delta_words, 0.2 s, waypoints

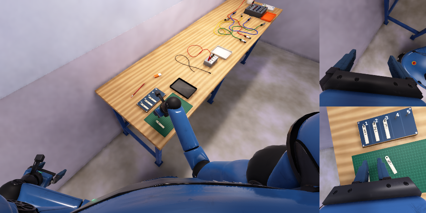R -14 749 447, -34 88 34, 70 0 72, 28. L -516 732 114, -16 88 45, 91 31 -27, 94. Base. Head -11 57. Camera 806, 0 84 54, 100 0 0

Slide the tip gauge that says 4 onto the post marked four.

R right 10 down 6 near 39 tipnear 1 cw 1 L right 0 B500500500
